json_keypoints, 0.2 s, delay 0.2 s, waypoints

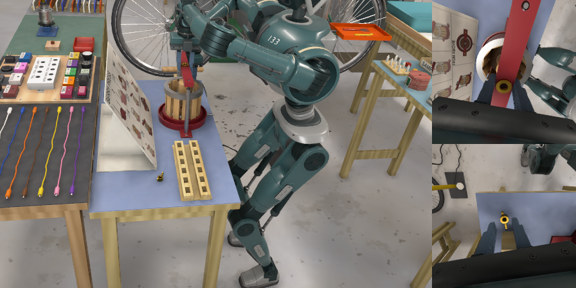R 302 -356 44, 0 0 -100, -20 98 0, 30. L 379 -101 220, 0 0 -100, -100 2 0, 32. Base. Camera 598 1235 872, -22 -78 -59, -98 20 9
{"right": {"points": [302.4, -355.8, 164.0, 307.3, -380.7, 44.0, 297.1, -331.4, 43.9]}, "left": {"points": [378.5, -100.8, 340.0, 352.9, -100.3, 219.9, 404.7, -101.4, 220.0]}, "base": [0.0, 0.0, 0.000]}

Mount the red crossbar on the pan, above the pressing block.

{"right": {"points": [302.6, -355.7, 164.8, 307.6, -380.6, 44.9, 296.9, -331.5, 44.7]}, "left": {"points": [378.1, -100.0, 330.0, 367.7, -99.7, 209.9, 389.0, -100.2, 210.0]}, "base": [-0.1, -0.1, 0.000]}
